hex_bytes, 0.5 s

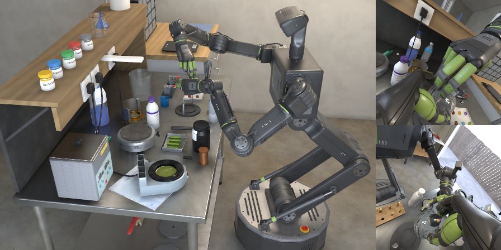R -14 842 1849, 0 100 1, 36 1 -93, 62, tips 15 8 125, 23 86 125, 6 85 125, -10 40 66, -21 39 60. L -14 890 1836, -2 42 91, 100 0 2, 72, tips 15 0 124, 23 -86 126, 5 -88 126, -11 -43 56, -22 -41 51. Base. Camera 1873, -1 52 85, 100 2 0

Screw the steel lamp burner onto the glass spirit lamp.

8167F78077F1805FFF59B80080080080080080080080080080080080080080080080380380480080080068D800800800800800800800800800800800800800800800800800800
